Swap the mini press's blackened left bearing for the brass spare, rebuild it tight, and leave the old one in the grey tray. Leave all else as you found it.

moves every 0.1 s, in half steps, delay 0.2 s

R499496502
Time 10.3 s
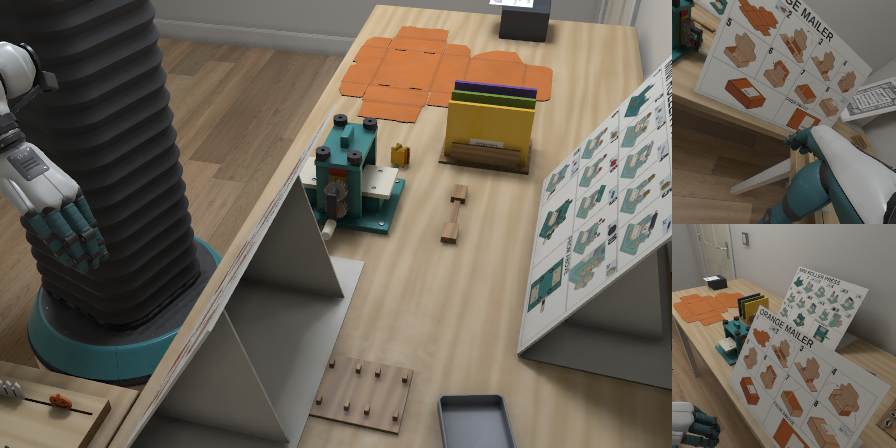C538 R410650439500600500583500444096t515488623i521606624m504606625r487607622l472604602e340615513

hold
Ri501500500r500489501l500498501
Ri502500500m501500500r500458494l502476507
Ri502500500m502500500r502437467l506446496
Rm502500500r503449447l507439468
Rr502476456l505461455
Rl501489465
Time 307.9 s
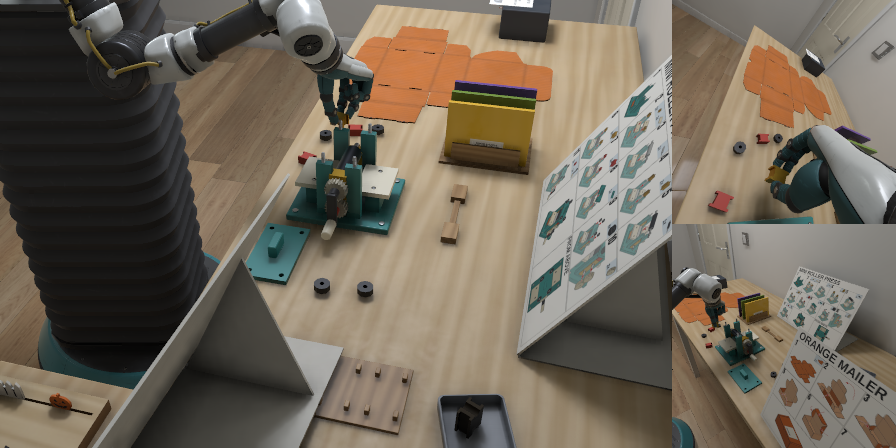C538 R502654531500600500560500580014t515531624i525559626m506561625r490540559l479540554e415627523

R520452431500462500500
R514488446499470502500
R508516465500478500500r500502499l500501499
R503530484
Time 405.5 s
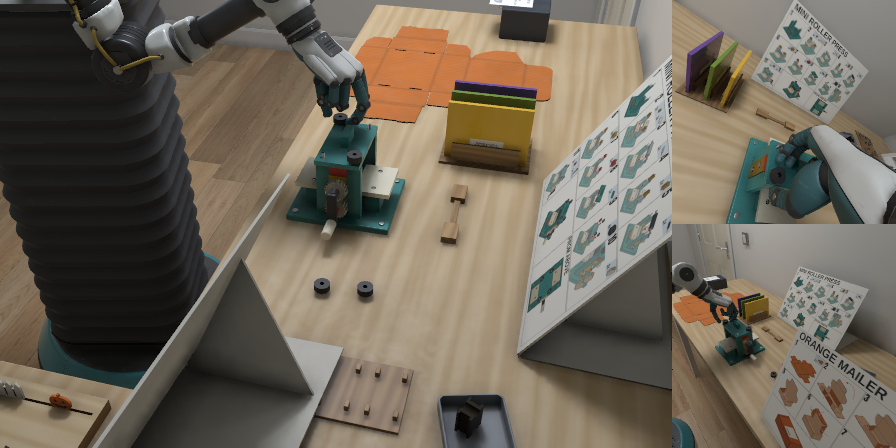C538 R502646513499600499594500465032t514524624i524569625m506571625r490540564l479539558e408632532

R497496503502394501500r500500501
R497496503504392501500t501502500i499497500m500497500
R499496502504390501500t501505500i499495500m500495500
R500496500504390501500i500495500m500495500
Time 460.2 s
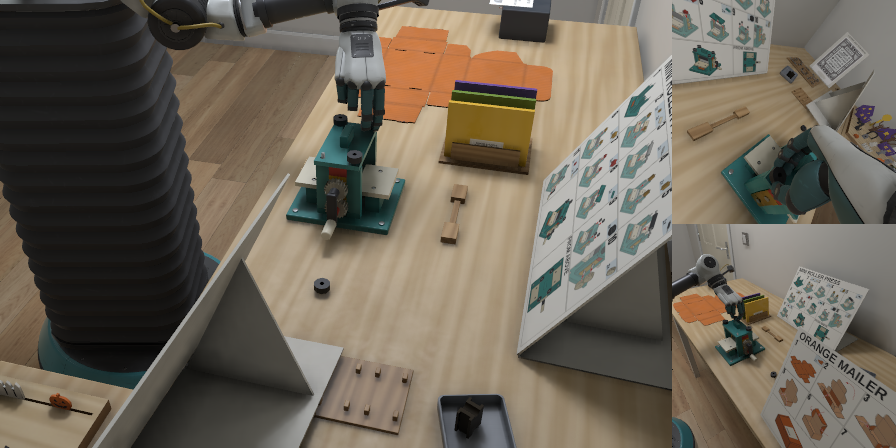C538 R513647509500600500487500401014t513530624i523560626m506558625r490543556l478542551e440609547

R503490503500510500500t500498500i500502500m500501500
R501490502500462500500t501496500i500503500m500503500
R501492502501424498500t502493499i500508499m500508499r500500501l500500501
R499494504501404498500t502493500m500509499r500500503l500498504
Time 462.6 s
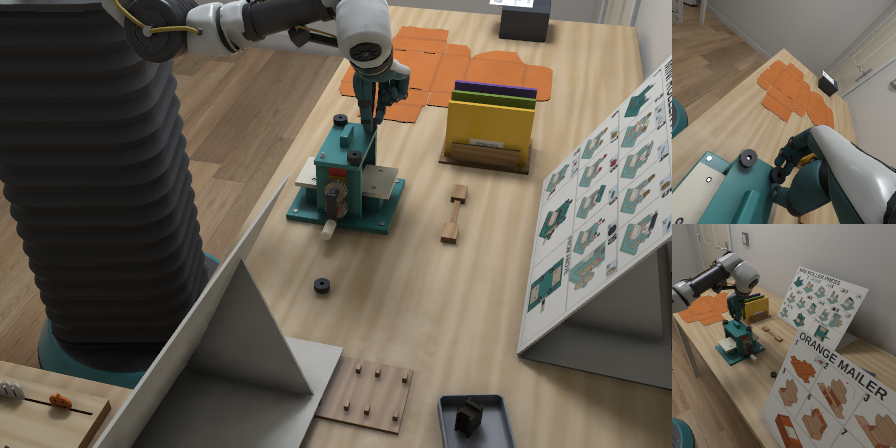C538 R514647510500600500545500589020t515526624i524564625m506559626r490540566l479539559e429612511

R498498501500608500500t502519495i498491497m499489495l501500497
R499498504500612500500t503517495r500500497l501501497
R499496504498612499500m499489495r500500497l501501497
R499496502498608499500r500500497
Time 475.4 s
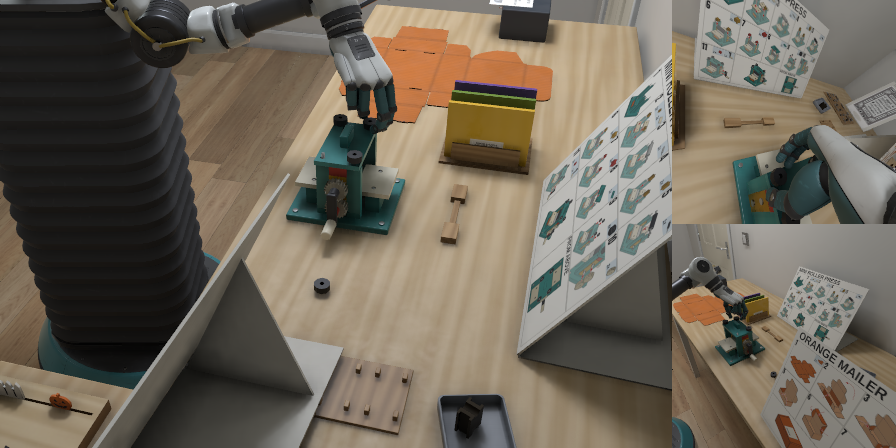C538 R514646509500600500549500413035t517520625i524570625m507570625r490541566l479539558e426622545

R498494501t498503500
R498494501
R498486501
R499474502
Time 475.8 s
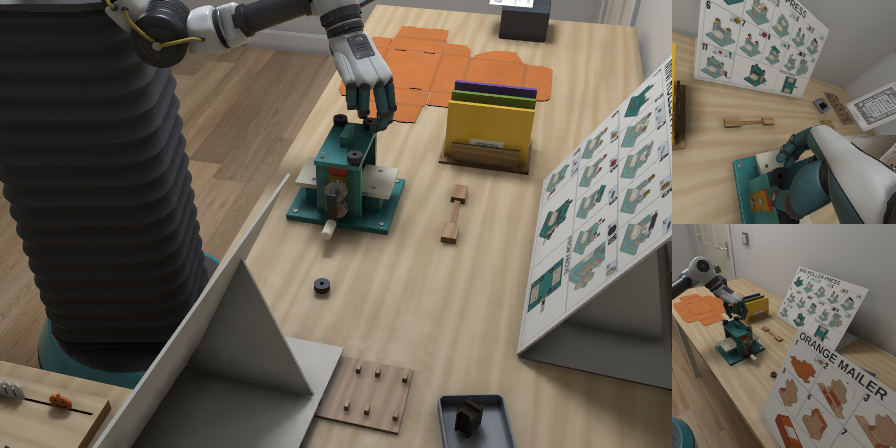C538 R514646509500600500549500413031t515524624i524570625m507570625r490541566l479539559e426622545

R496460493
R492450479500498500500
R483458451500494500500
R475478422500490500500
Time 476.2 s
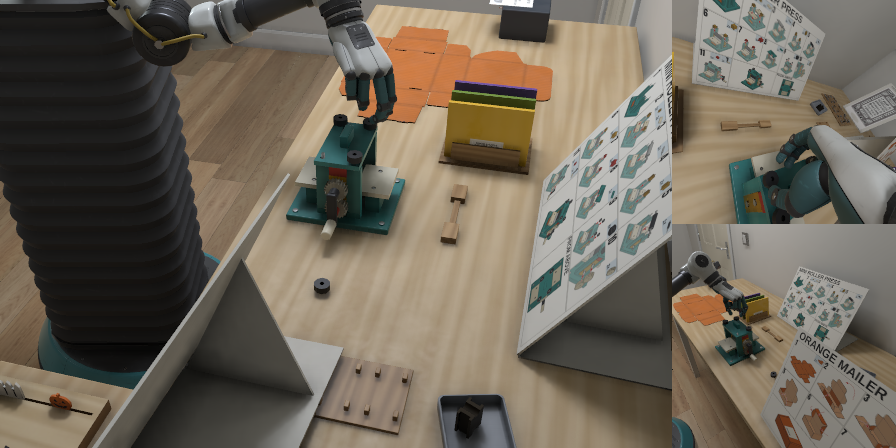C538 R513639507500600500549500413031t515524624i524570625m507570625r490541566l479539559e428621543

R466496401500488500500
R466498394500488500500
R466506396500488500500
R467518399500488500500
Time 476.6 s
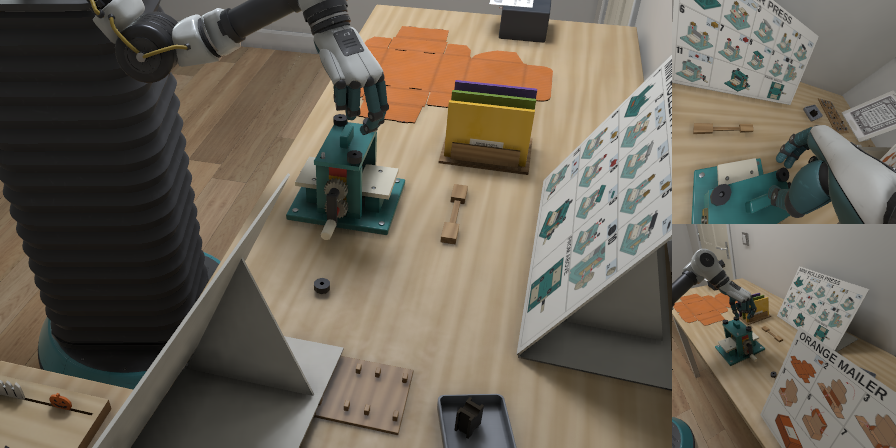C538 R507637487499600500556500417031t515524624i524570625m507570625r490541566l479539559e422623524

R470536404498490499500
R470550410499490498500
R472564417501490498500
R475570422500492500500
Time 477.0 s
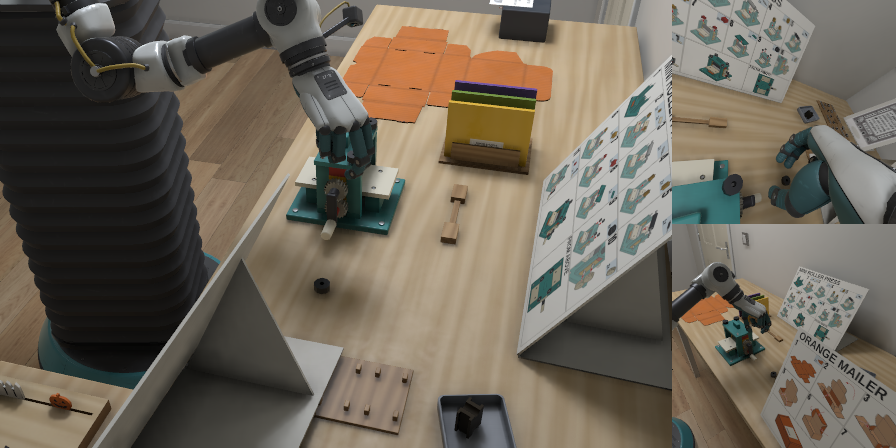C538 R501645465499600500563500423031t515524624i524570625m507570625r490541566l479539559e411621504

R475576428500492500500
R479576436499492498500
R482564449499494498500
R487542467
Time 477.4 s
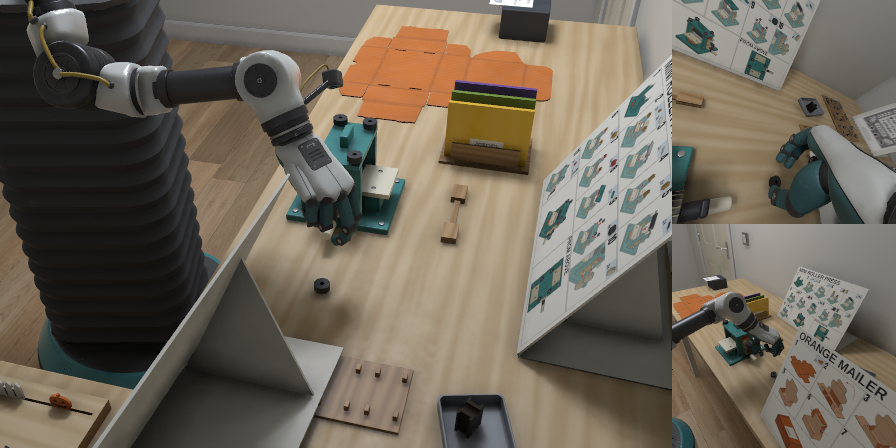C538 R496662449499600500568501427031t515524624i524570625m507570625r490541566l479539559e404619496

R494520486498498499500
R497506497
hold
hold
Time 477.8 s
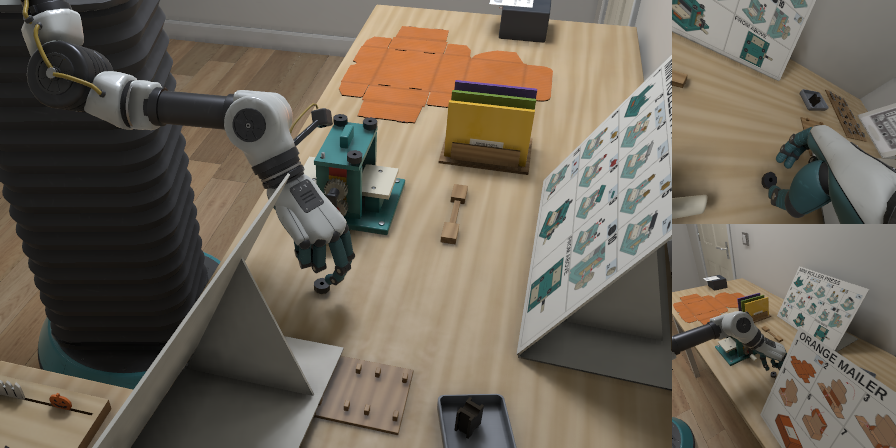C538 R494668444500600500570500428031t515524624i524570625m507570625r490541566l479539559e403618495

R499500502
R498514501
R497530503t500505500i500496500m500496500
R497532503
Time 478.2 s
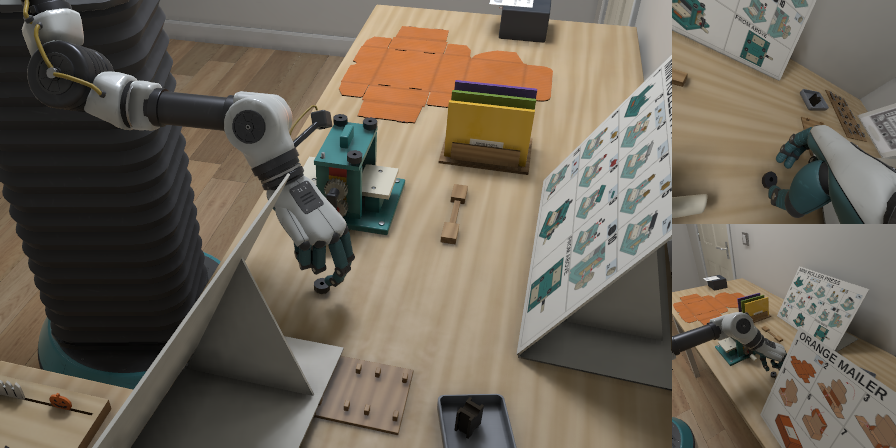C538 R494669444500600500570500428031t515524624i524570625m507570625r490541566l479539559e403619495

R499524504t500505500i500496500m500496500
R499510502t500505500i500496500m500495500
Rt500504500i500496500
Rt500499500i500496500m500498500
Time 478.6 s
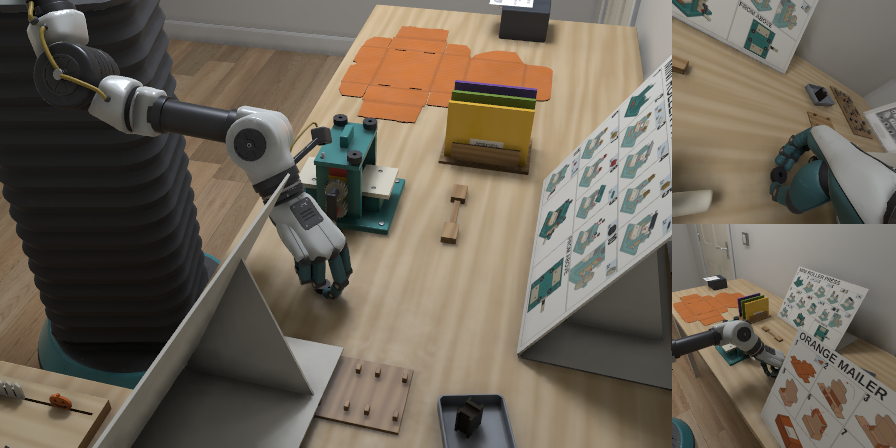C538 R494676444500600500570500428020t515530625i524565625m507565625r490541566l479539559e405620498

Ri500495500m500501500
Rt500507498i500499499m499497499
Rt501514496i499498499m499495498r500500497l500500498
Rt501510498i500501500m500497499
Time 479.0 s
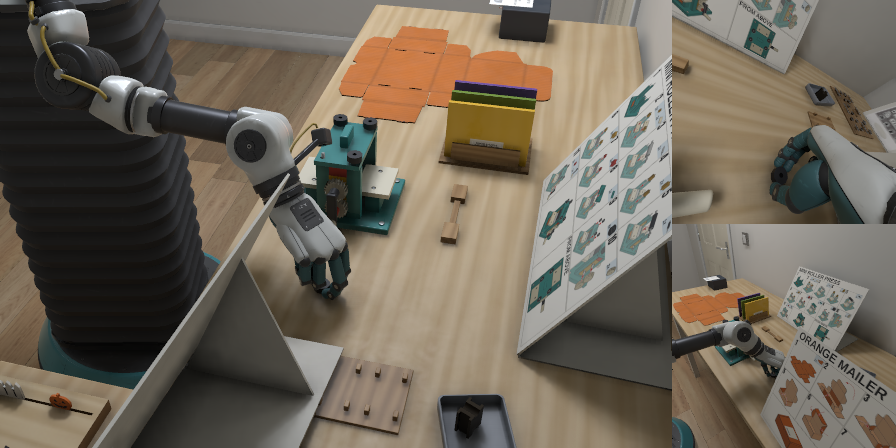C538 R494676444500600500570500428019t515529625i524561625m507564625r490541566l479539559e405620498

R499482502i499498499m500496498r500500497l501500497
R499460502t500508498i499496499m500494498r500500497
R498430501t500509498l501501498
R498406501r500500497l500500498
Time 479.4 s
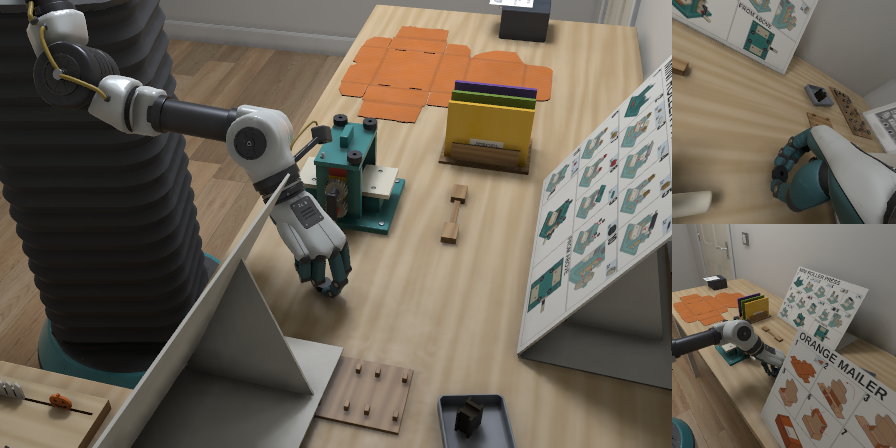C538 R494672444500600500570500428016t515532624i523563625m506564625r490541563l479539556e404619497

R497392503t500510497i500496499m500494498l500500498
R499386504t500512496i500495498m500493497r500501497l500500498
R499382502t501513496i499494498l500501498
R499382502m500492497r500501497l500501498
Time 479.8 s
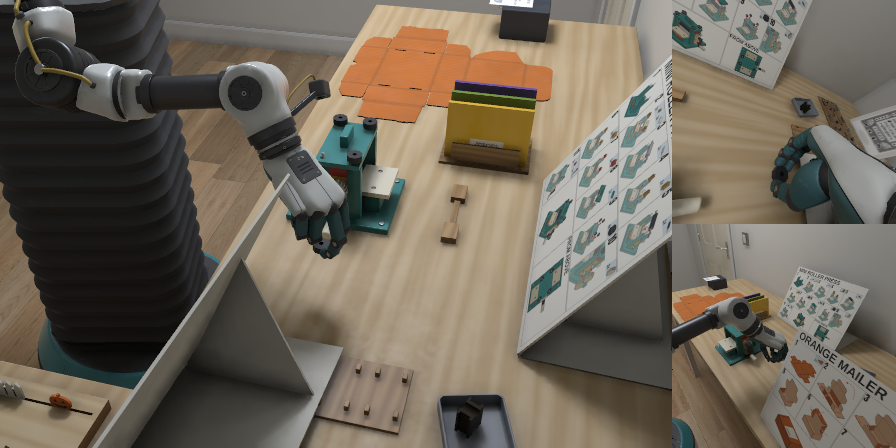C538 R494651444500600499570499428016t515532624i524562625m506564625r490541560l479540554e401614489

R499390502502498501500
R500404506502494501500r500501498l500501499
R501436519500480500500t500511497i499496499m500493498l500501499
R499470533500462500500t500509498i500497499m500494498r500501499
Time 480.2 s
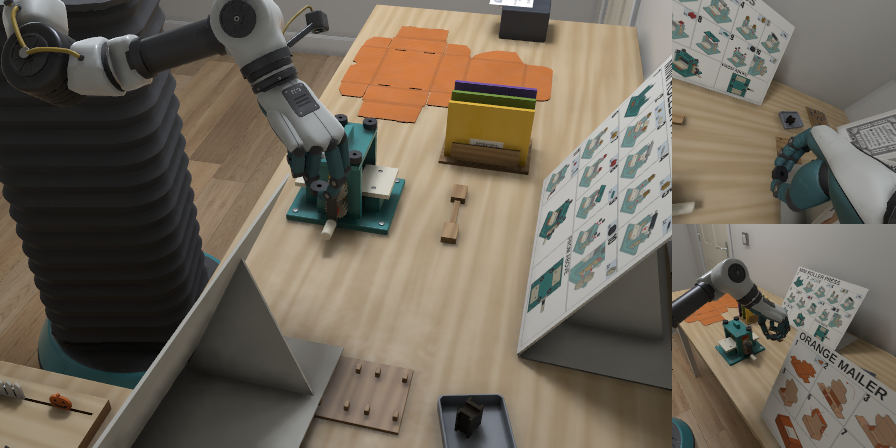C538 R494630444500600500570500429016t515532624i523562625m506563625r490542557l478541552e401608483

R498496543500448500500i500496499
R500506550500438500500t500511497
R499512552502436501500t500513496i499495499m499492497
R501512554502434501500t500514496
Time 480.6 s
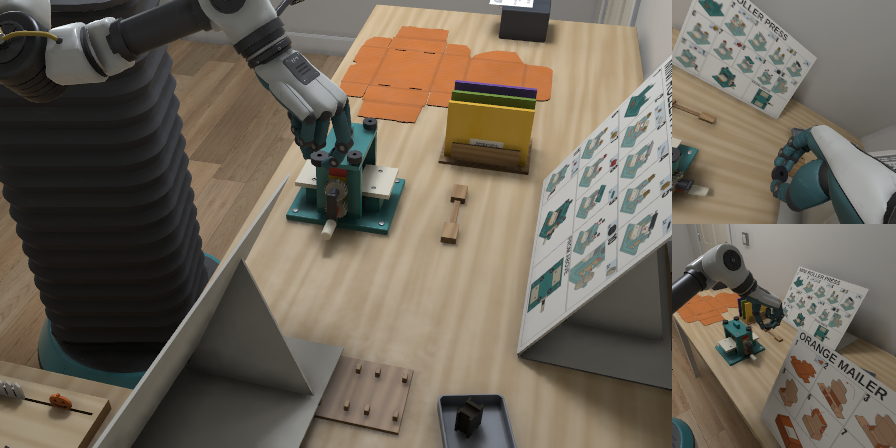C538 R494626451500600499588500453016t515532625i524562625m507564625r490543556l478541551e397602477

R501512554501434498500
R501512554501434498500t501513496i499494498
R501512552502434501500
R501512552502434501500
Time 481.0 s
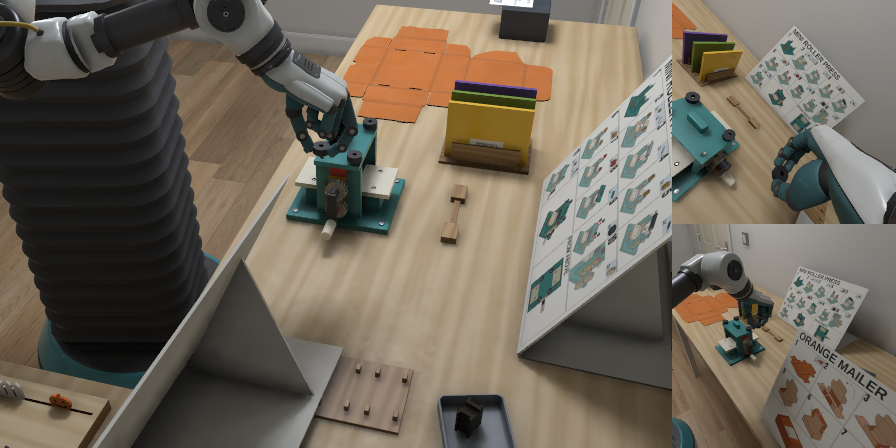C538 R494629464500600499600500507015t515533624i524562625m506563625r490543556l478541551e393598473

R501512552501434498500
R501510552501434498500
R501510554502434501500
R501510552500436500500
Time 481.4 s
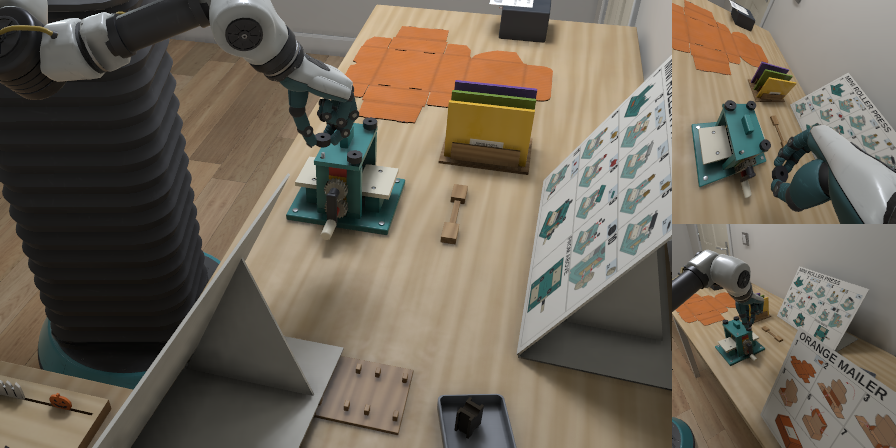C538 R494632475500600499584500554015t515533624i524562625m506563625r490543556l478541551e399601477

R499512552500438500500
R498514549500440500500
R498516535500458500500
R499518518500478500500
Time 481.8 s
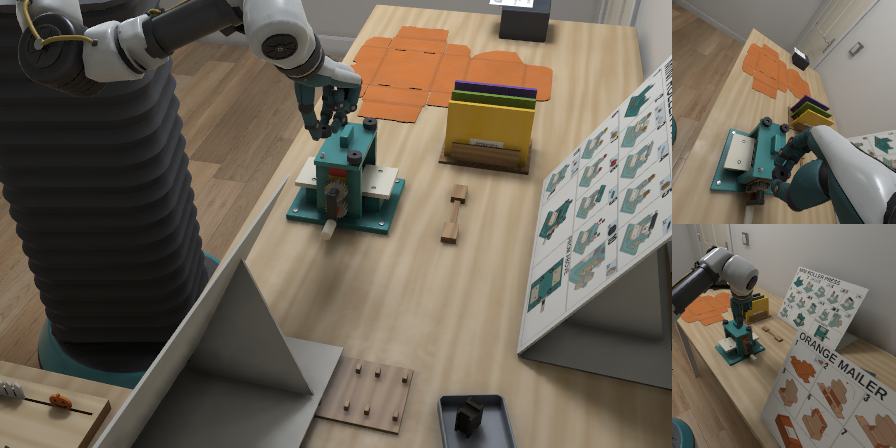C538 R495636486501600500551500586015t515533624i524562625m506563625r490543556l478541551e411605485

R498512508500490500500
hold
hold
hold
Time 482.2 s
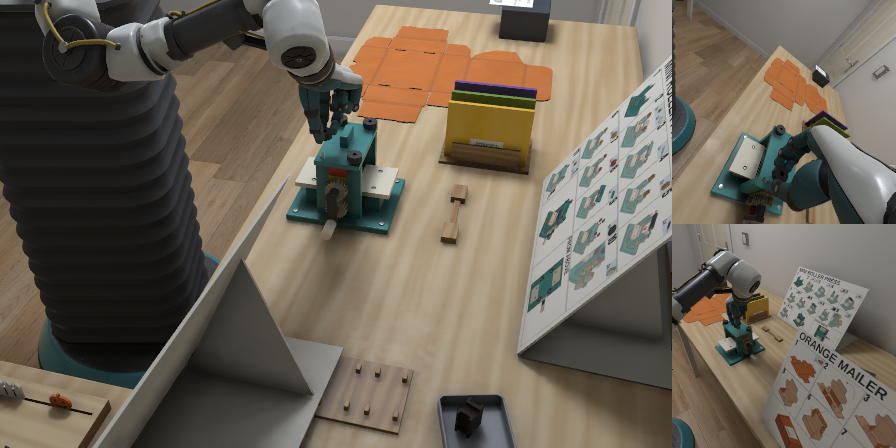C538 R495639488501600500541500591015t515533624i524562625m506563625r490543556l478541551e414607488

R498508501
R496520501
R494524500499500502500
R496520501
R497514503500498500500
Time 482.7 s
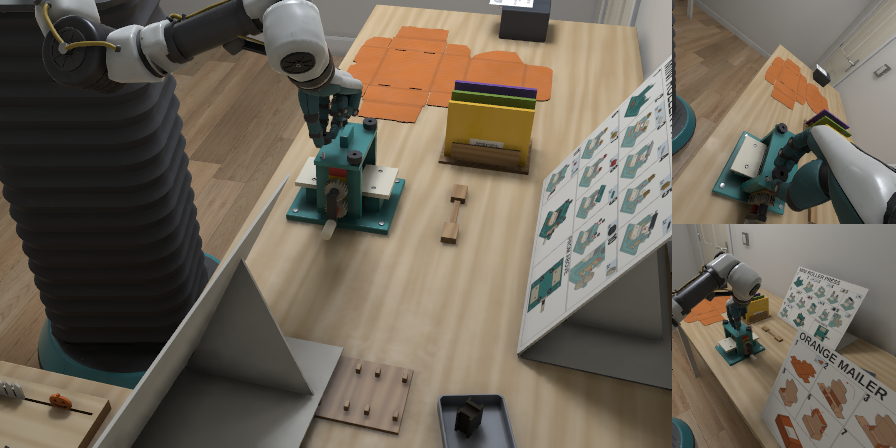C538 R495641488500600500541500591015t515533624i524562625m506563625r490543556l478541551e413607489

R497506503501492498500
R498502501500476500500
R499500502500462500500
R499500502500462500500
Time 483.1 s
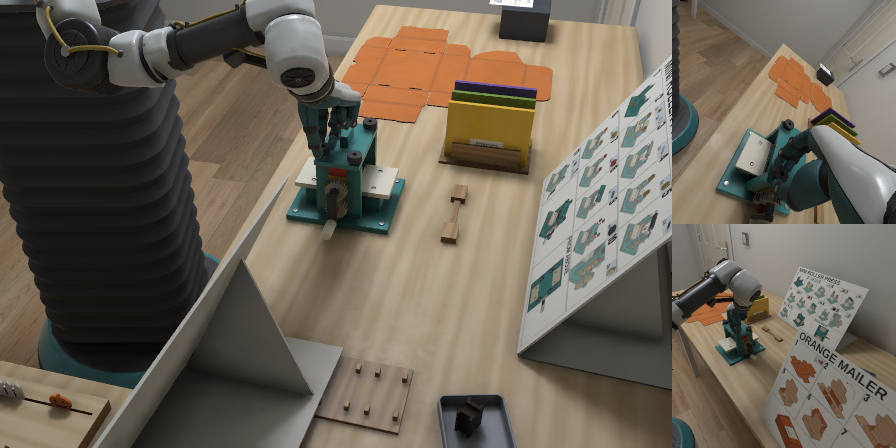C538 R494645488500600500539500592015t515533624i524562625m506563625r490543556l478541551e414608490

R499498502498472499500
R498496501498484499500
Rt499511496
Rt498510497i499495498m501494497
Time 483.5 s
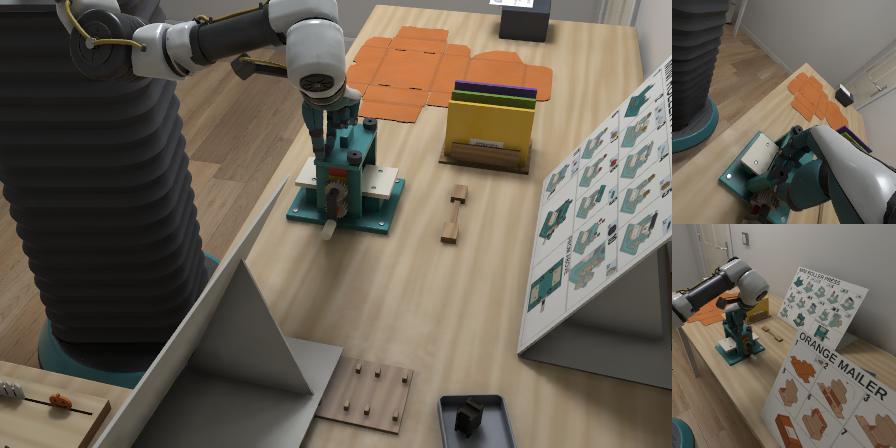C538 R494646487500600500513500599015t517532624i524562625m506563625r490543556l478541551e423606495

Rt498511496m501493497
R498496501500508500500t498515495i498493497m500492496
R498498499499544502500t498517494i498492497m500491496
R498496499498582499500i498492498
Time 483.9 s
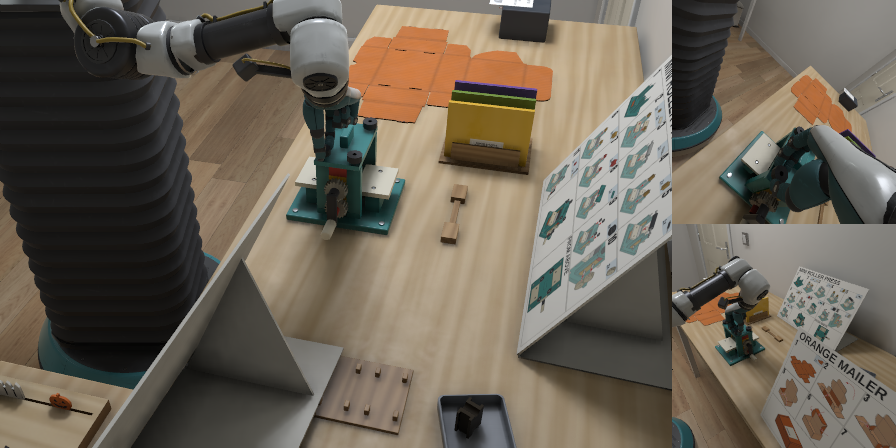C538 R494646487500600500514500599015t516532624i524562625m507563625r490543556l478541551e422606494

R498496501498598499500
R498496499501600498500t501516495
R500498500501600498500
R500496500498596499500t503515495m499488495
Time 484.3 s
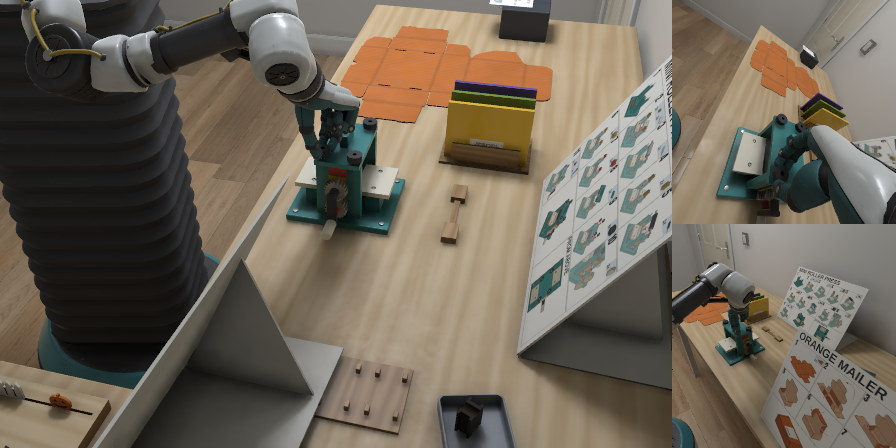C538 R494646488499600500572500569015t513533624i524562625m507564625r490543556l478541551e402611486

R502496501498596499500
R502496501498600499500
R500496500498604499500t501516495i498491497m499490496
R501496498498606499500
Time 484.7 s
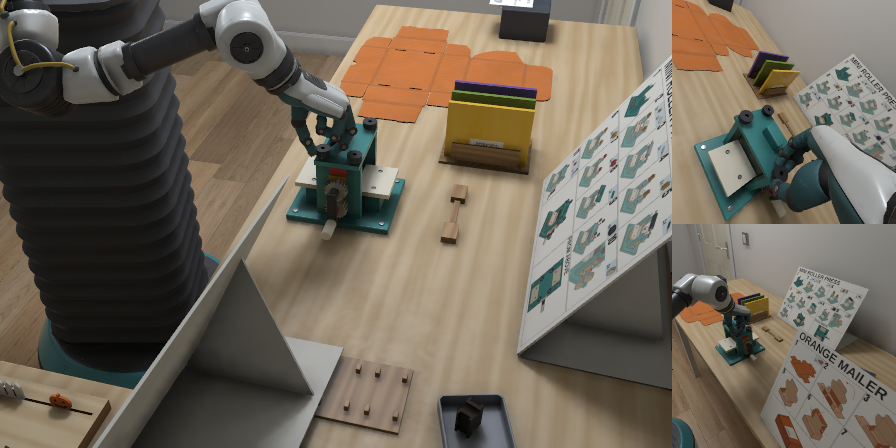C538 R494646488499600500600501504015t515533624i524562625m507563625r490543556l478541551e394619492

R501496498498606499500
R499496498498608501500t500515495i499492497m500493497
R499496498498608501500t500518494m500492497
R499496498498610501500
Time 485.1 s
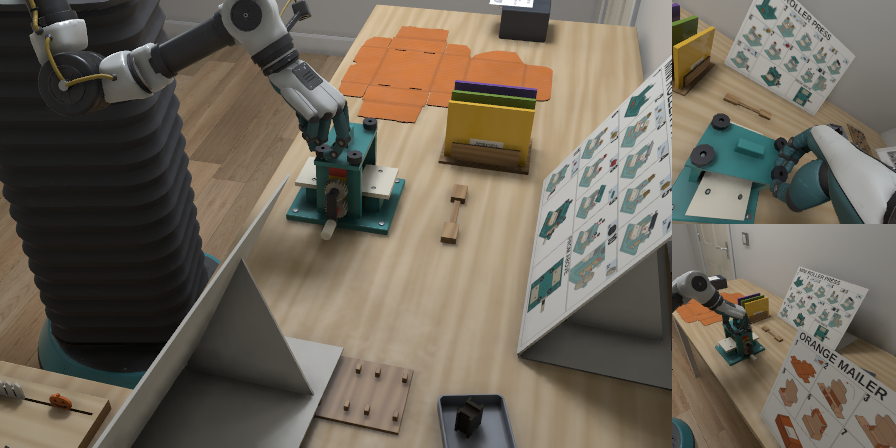C538 R494646488500600501573501431015t516532624i523562625m506562624r490543556l478541551e403629515

R496496499498610501500t499516495i498494498m500494498
R496496499497610503500t500518494i498493498m499493497
R498494499497594503500t500511497i499496499m500495498
R498492499498554501500t500502500i500499500m500499500
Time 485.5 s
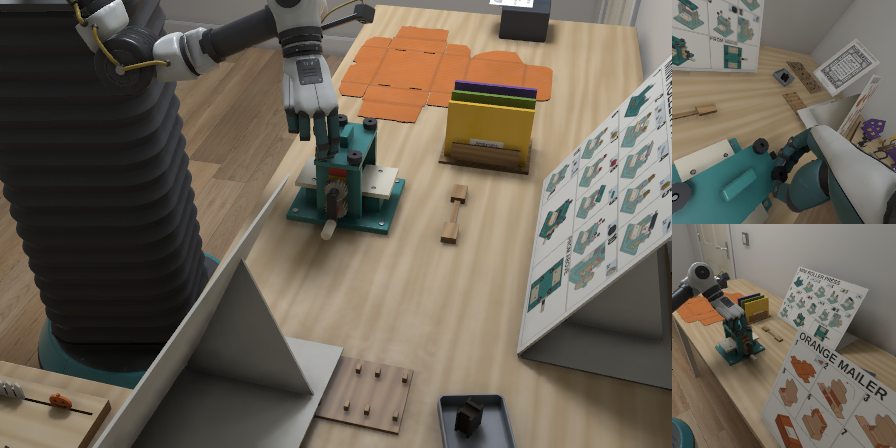C538 R495646488500600501499501400015t515531624i523561625m506562625r490543556l478541551e421625530

R498492501498504499500t501498500i501502500m500502500
R499494502500444500500t501497500i500504500m500504500
R499496502502404501500t501494499i500507500m500506499r500499501l500499501
R498496501500392500500m500505500r500497503l501498503
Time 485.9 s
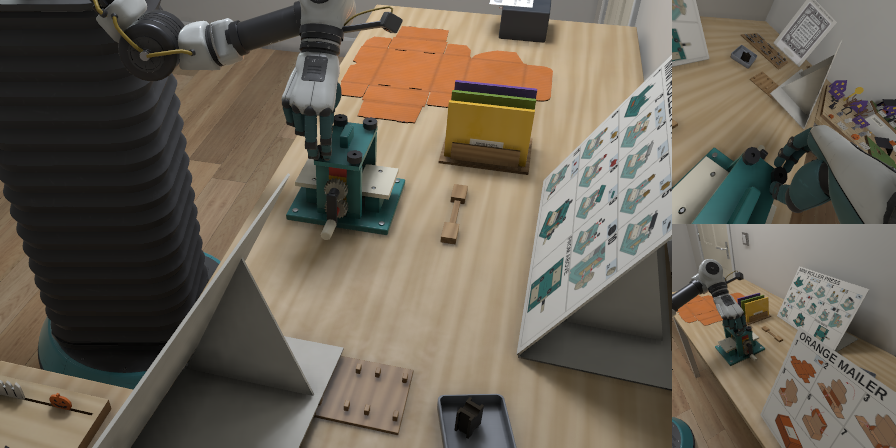C538 R495646488500600500494500400020t516529625i524563625m506564625r490543556l478541551e422624530

R498496501501388498500t500497500r500498506l501498505
R499496502501386498500t499499500
R499496502501388498500r500500503
R499496504501390498500r500500502l500500502
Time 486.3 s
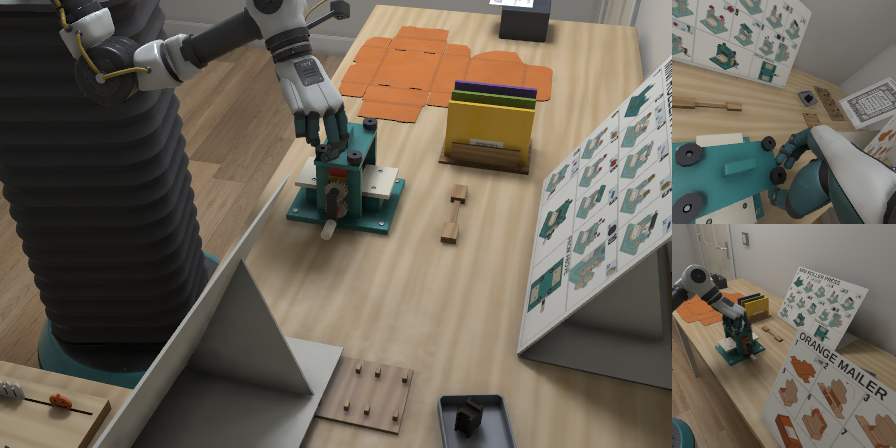C538 R495646487499600500569501427030t516524624i524568625m506569625r490540561l479539555e405629518

R498496506502390499500r500500502
R501496504502394499500r500500502l500500502
R501494504502396499500r500500502l500500502
R499496504502400499500r500500502
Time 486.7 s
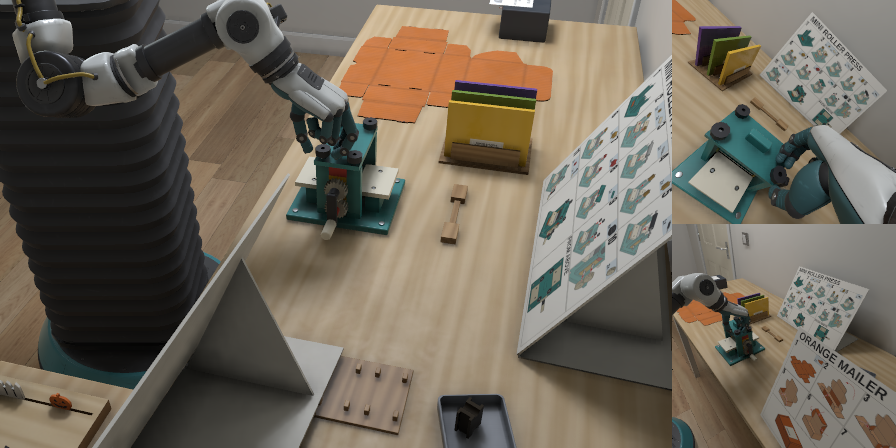C538 R495646488499600499600501499030t515524624i524569625m506569625r490540564l479539557e395621495

R499496502502402499500t500503500i500498500m500497500
R499494502502402499500t500504500i500497500m500496500
R501494502502402501500t500504500i500497500m500496500
R501496502502400501500t500504500i500497500m500496500
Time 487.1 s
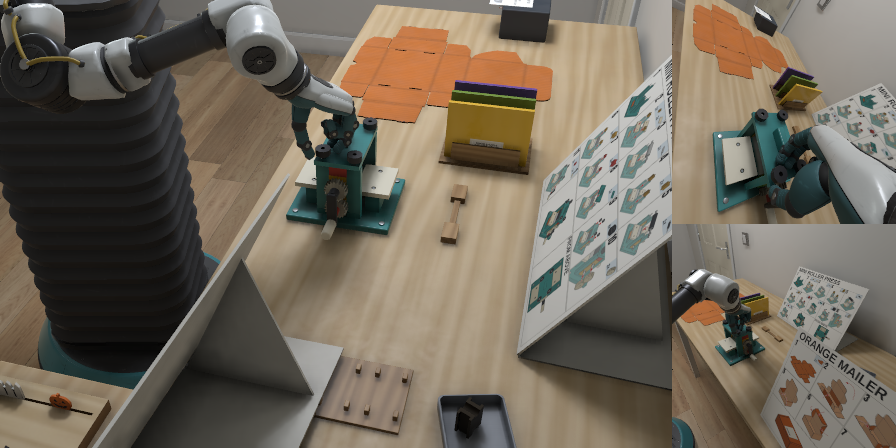C538 R494646488500600499575501566026t515526624i524567625m506567625r490540566l478539559e402612487

R501496504502396501500t500504500i500497500m500496500
R498496506502414501500i500501500m500502501
R496498507502452501500t500503500m500503501
R495498503499508502500t500503499i499499500m500499500
